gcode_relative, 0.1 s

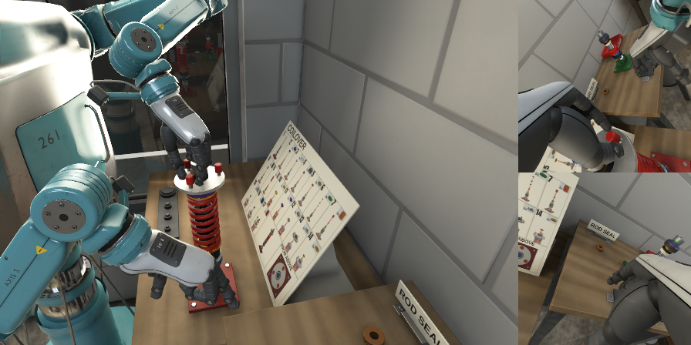R 439 -220 920, 0 14 -99, 100 -4 0, 72, tips 15 -12 123, 16 105 124, 6 44 74. L 395 -53 1025, 0 0 -100, -90 43 0, 12, tips 16 -28 125, 16 -65 125, 6 -43 67. Base. Camera 573 -535 1329, -10 85 -51, 99 12 0

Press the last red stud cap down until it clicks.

T1 G91 G1 X0.0 Y0.0 Z0.0 A0.0 B0.0 C0.0 S71.6
T2 G91 G1 X0.0 Y0.0 Z2.0 A0.0 B0.0 C0.0 S11.3
